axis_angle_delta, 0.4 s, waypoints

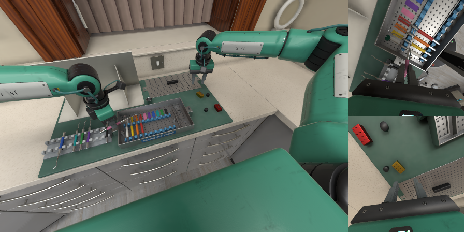R 635 -331 92, 12 -3 -99, 27 96 0, 42. L 483 117 90, 0 0 -100, -94 -33 0, 8. Base. Camera 128 -25 502, 60 -20 -77, -31 -95 0

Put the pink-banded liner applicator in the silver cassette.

right position: 0.0 0.0 0.0
left position: -0.6 -7.1 -0.5; rotation: 0.00 -0.01 1.00 38.6; gripper: 0.0
base: 0.0 0.0 0.0
